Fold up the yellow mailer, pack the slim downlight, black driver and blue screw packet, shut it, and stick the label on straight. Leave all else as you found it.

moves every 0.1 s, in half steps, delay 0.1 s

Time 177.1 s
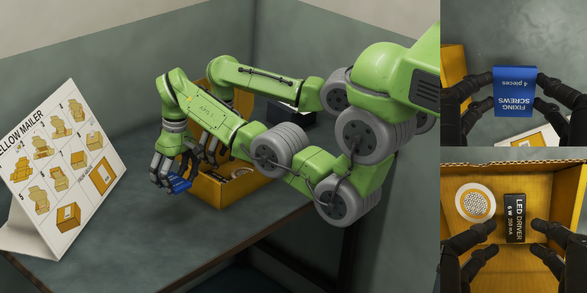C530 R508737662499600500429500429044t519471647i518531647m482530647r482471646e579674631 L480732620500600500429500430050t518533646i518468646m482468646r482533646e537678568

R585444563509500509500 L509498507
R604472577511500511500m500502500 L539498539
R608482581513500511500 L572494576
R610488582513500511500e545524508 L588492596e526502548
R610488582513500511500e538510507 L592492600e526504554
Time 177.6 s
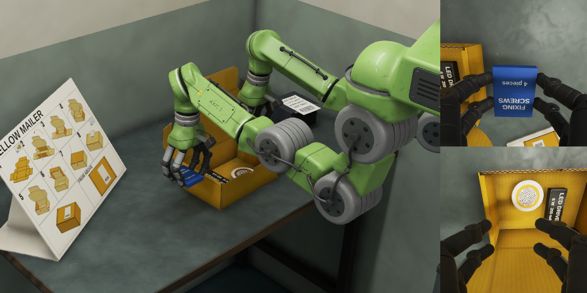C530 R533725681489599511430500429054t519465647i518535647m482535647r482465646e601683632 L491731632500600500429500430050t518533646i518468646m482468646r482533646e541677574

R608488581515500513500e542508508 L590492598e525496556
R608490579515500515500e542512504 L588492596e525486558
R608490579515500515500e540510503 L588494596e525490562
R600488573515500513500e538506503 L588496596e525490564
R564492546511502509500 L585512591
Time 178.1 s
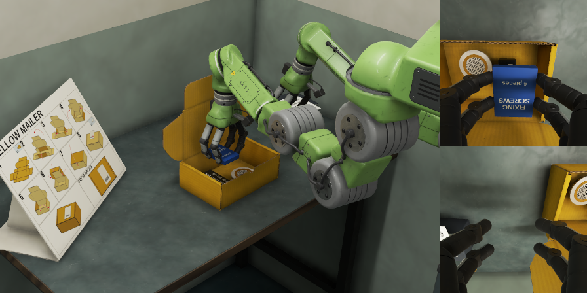C530 R556722701478595521430499429055t519465647i518535647m482535647r482465646e617686633 L512730656500600499429499429050t518533646i518468646m482468646r482533646e547675586

R527496516 L573536580
R502500498502500500500 L546578550
L519606518
L502592498
R500496496 L496556496
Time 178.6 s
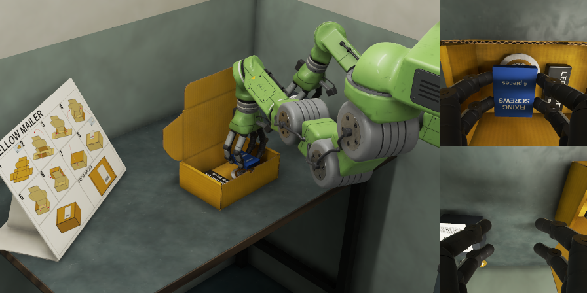C530 R562722705476594524430500429055t519465647i518535647m482535647r482465646e623688632 L525747670500600499429499429049t518533646i518468646m482468646r482533646e552677598

L498524496
L500508496
hold
hold
hold
hold
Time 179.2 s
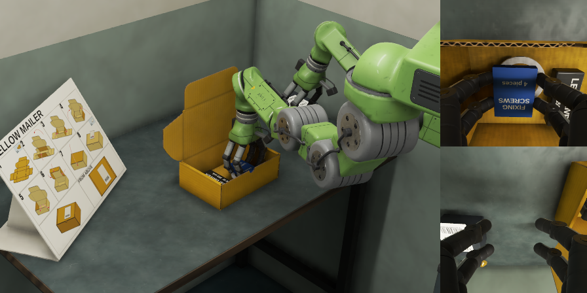C530 R562721705476594524430500429055t519465647i518535647m482535647r482465646e623688632 L525752670500600500429500430049t518533646i518468646m482468646r482533646e552681598

R498498496 L498498496
R497498494 L499498494
R497500494 L499498494
R498500496
hold
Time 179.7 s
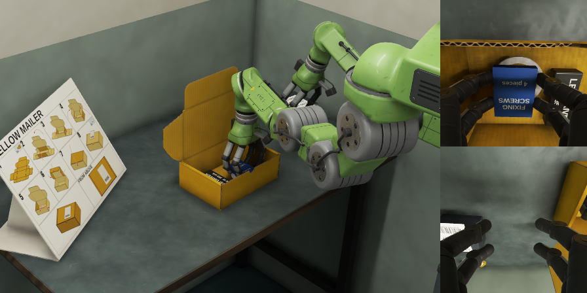C530 R561722704476594524430500429055t519465647i518535647m482535647r482465646e622688632 L525752670500600500429500429049t518533646i518468646m482468646r482533646e552681597

hold
R500498498 L500496498t500491499i500514497m500514497r500485497
Lt500497500i500505499m500505499r500494499
L500496496t500501500i500499500m500499500r500501500
L501488494i500499500m500499500r500501500
L505454492t500502500i500499500m500499500r500501500
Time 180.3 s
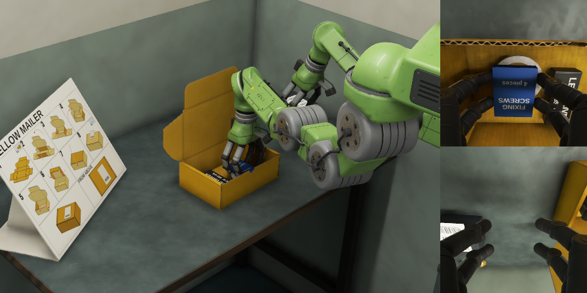C530 R561722705476594524430500429055t519465647i518535647m482535647r482465646e622688632 L524751670500600500429500430053t518535647i518466646m482466646r482535647e552681597

L509416491t500502500i500498500m500498500r500502500
L509394489t500505500i500494500m500494500r500505500e504470494
L509396489t500507500i500491500m500491500r500508500e502470502
L505434492r500506500e499478506
L502474496m500496500e497486508
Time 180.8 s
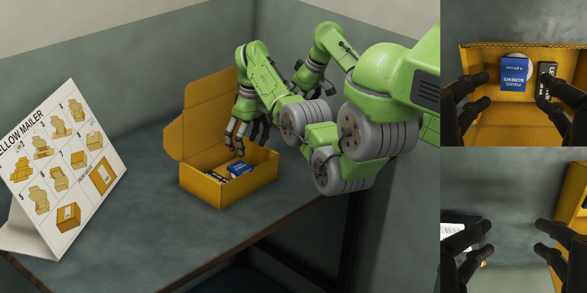C530 R561721704476594524430500429055t519465647i518535647m482535647r482465646e622688632 L526730668500600501429500430066t518542647i518460647m482460646r482541647e553676595

L500498496e498494506
hold
Rt500503500i500497500m500497500r500503500 L495496492502502500500t500497500i500503500m500503500r500497500
Rt500508500i500492500m500492500r500508500 L472482470516518505500t500492500i500509500m500509500r500492500
R500496496t500503499i500495499m500495499r500505499 L446466445531538513500t500488500i500512500m500512500r500488500
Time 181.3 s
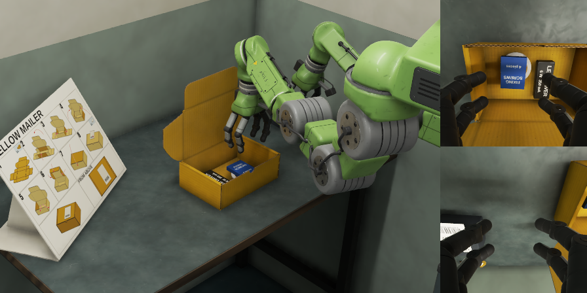C530 R561722705476594524430500429052t519466647i518534647m482534647r482466646e622687632 L525729667500600502428501431068t518542647i518458646m482459646r482541647e553675595

R487482483506478499500t500501500i500499500m500499500r500501500 L428458426541550516500t500488500i500512500m500512500r500488500
R468460469514446497500t500504500i500496500m500497500r500503500 L421454419545554516500
R455448462520426496500t500504501m500496501r500504501 L417454417547556516500t500491498i500513498m500513498r500487498
R449446464522420496500t500505500i500495500 L417454419547558518500t500497500i500502500m500502500r500498500
R446450477522418496500t500505499i500492499m500492499r500507499 L414456422546558520500t500496499i500505499m500505499r500495499
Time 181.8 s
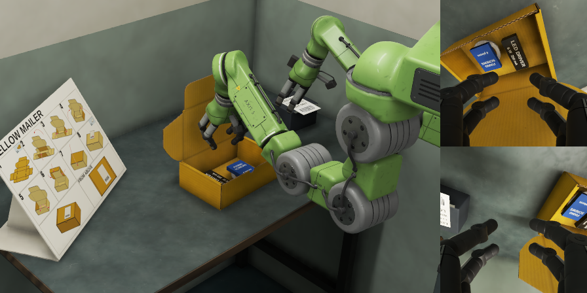C530 R554714699469592523462510408038t519473647i518527646m482527647r482472647e621687631 L506718650496591540404508472035t518526646i518475646m482476646r482525646e551691570

R440452493520418498500t500516495i500478493m500478493r500522493 L410458426547558518500t500486497i500517495m500517495r500483495
R439456513520420498500t500500501i500501500m500499500r500501500 L402470446547558518500t500500501i500499501m500499501r500501501
R439464529520420496500t500495502i500506502m500506502 L390486471549558518500t500504501i500496502m500495502r500504502
R442470543520420496500t500492502m500511503r500489503 L388508501549556518500
R444472549520420498500t500497500 L389524527547554518500
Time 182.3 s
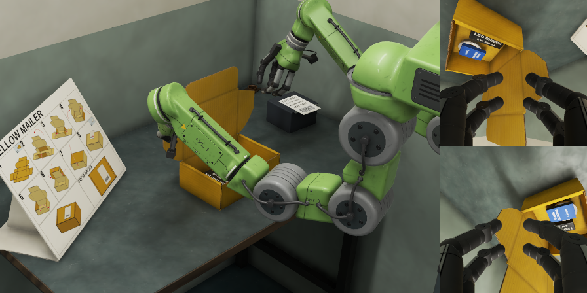C530 R538703701459590513532527409030t519476647i518522646m482522646r482478646e612681639 L481710638513567573403493524031t518524647i518477646m482477646r482523646e538696556

R457498532516444499500 L434532541535538513500r500502500
R475536508510474501500i500501500 L494534544517516507500i500499500
R491558489 L535536541
R497554486 L543530536
R499536490 L532520525
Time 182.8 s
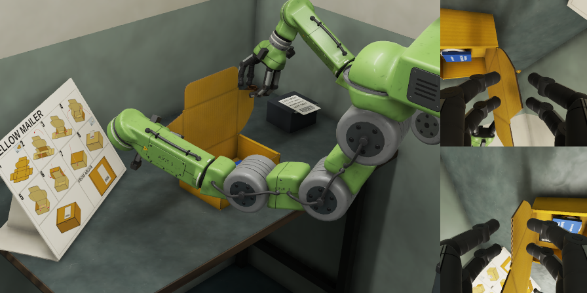C530 R529709705457590507560534428034t519475646i518525647m482525647r482475646e606678647 L473718648526553581412479542034t518525646i518475647m482475647r482525647e524694560

hold
L502504504
R500500500
hold
hold
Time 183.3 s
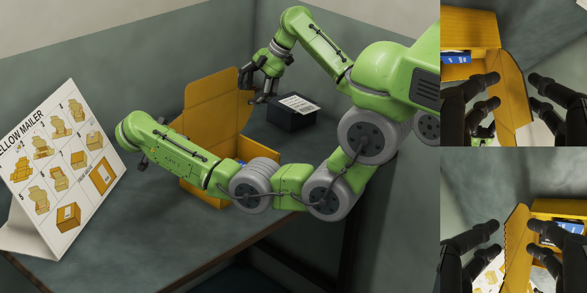C530 R528713704457590507560535428034t519475646i518525647m482525647r482475646e606681646 L475721651526553581412479542035t518525646i518475647m482475647r482525647e526696561

hold
R506498499 L506496499
R506498501 L506498501
L506498501
hold
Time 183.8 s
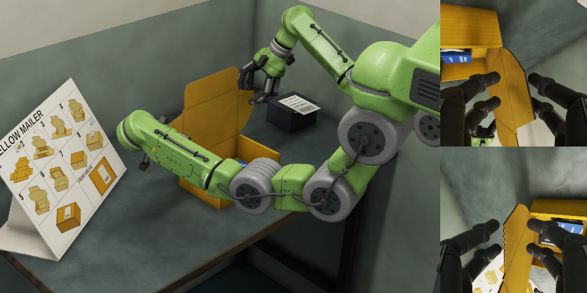C530 R529713704456590507560535428034t519475646i518525647m482525647r482475646e606682646 L476721651526553581412479542035t518525646i518475647m482475647r482525647e527696561

hold
Rt500501500i500498500m500498500r500501500 L500498500500502500500t500499500i500502500m500502500r500498500
R502498498498502500500t500505500i500495500m500495500r500505500 L500498500500504500500t500495500i500505500m500505500r500495500
Ri500495500 L500498502i500505500m500505500r500495500
R500500500t500505500i500495500m500495500r500505500 L500500502500502500500t500495500i500505500m500505500r500495500
Rt500505500i500494500m500495500r500505500 L500498502500504500500t500495500i500506500m500505500r500495500
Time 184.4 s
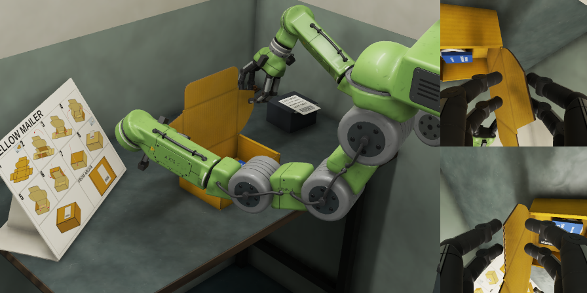C530 R529713704457590507559534427027t519479646i518521647m482521647r482478646e606681646 L476721651527554580412479544027t518521646i518479647m482479647r482522647e526696562

Rt500505500i500495500m500495500r500505500 Lt500495500i500505500m500505500r500495500
R502500498500502500500t500505500i500494500m500495500r500505500 L502498500500502500500t500495500i500506500m500505500r500495500
R502500496498506498500t500505500i500494500m500495500r500505500 L504500500500498500500t500495500i500506500m500505500r500495500
R507498489494532496500t500505500i500494500m500495500r500505500 L514500495498474498500t500495500i500506500m500505500r500494500
R512498477491560493500t500505500i500494500m500495500r500505500 L527500486495448494500t500495500i500506500m500505500r500494500
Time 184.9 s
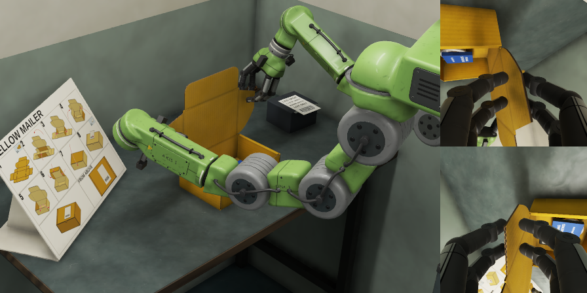C530 R529713704457590507558533426012t519486647i518514647m482514647r482485646e606681646 L476721652528553580413480545012t518514646i518486647m482485647r482515647e525695563

R515498467487578493500t500499500i500494500m500495500r500505500 L540498481495432490500t500495500i500506500m500506500r500494500
R511496461478590494500t500499500i500494500m500499500r500505500 L549496486497420488500t500500499i500506500m500503500r500494500
R505498460474598496500m500500499r500505500 L555498495499410484500t500498499i500502499m500502499r500497499
R499500466476586500500r500505500 L558498507502404482500t500486493i500515492m500516492r500486492
R494500473480570502500t500511496i500491495m500488495r500508496 L555498519506404482500t500474488i500526483m500528484r500473484
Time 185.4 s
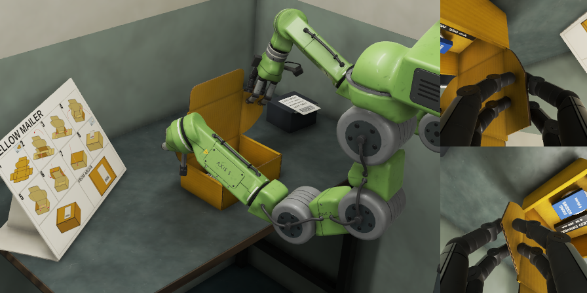C530 R532713697472594518497518402006t519483648i518505647m482512647r482492647e605679638 L484721648483557581401490487004t518515648i518494647m482490647r482508647e552709552

R492500477484560505500t500521490i500478486m500474487r500521487 L546496526509414485500t500470483i500532477m500537476r500467477
R490498477483560507500t500528485i500468477m500463478r500532477 L538494527513426487500m500535477
R484498473481570510500t500527485i500469477m500464477r500533476 L530498521514440497500t500474485
R480498470481576516500m500467479r500534476 L525504510515456507500m500533478
R484502471491564517500 L527514494524478520500i500531478
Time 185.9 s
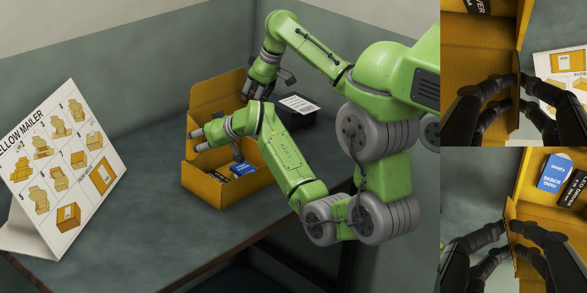C530 R530713692478596518441501419000t519488646i518501644m482507645r482494645e603675635 L493721653439556556434504425000t519509646i518497645m482493646r482506645e565710552

R494504471502544518500t499525486r500533477e514534471 L528522482534496529500e521526468
R511512467514522523500i500468476 L528532476537504535500r500466476
R525520462523506532500e571600442 L528536474537510541500e522526452
R531526464527498534500 L522540472528518545500
R531530468528496530500 L514540473520526546500
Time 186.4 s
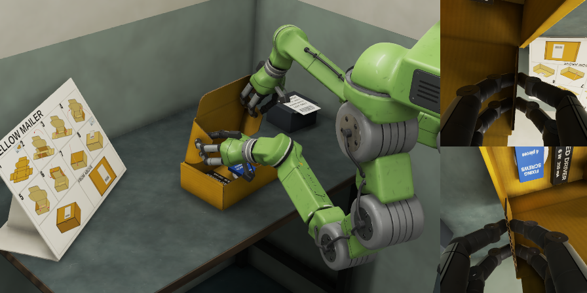C530 R530716685466588532419489443000t518489646i518501645m482506645r482494645e612687625 L497725649425525561439510421000t519508645i518496645m482494646r482507646e573717539

R528532474532488525500 L508536479513524535500t500477487m500531479r500464475
R532538479543476518500 L507524489504516518500
R529532484539474511500 L502512496501506508500
R517518489522484504500 Li500534476m500530479
hold
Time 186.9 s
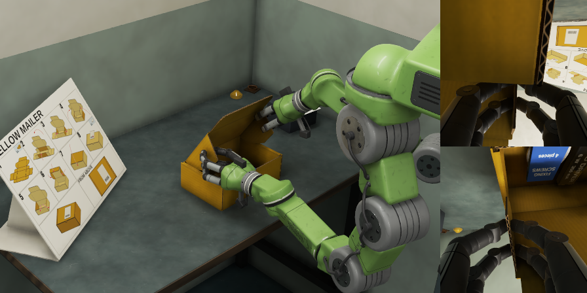C530 R538723680443565550430494429000t518490646i518502645m482506645r482493645e635706609 L499731645432503573427502432000t519508645i518496645m482495645r482507646e577723530

Rt500522488m500470480 Lm500530480r500466477
Li500534475r500465476
R502506494498500500500
R499506492496504504500
R497508492493508507500
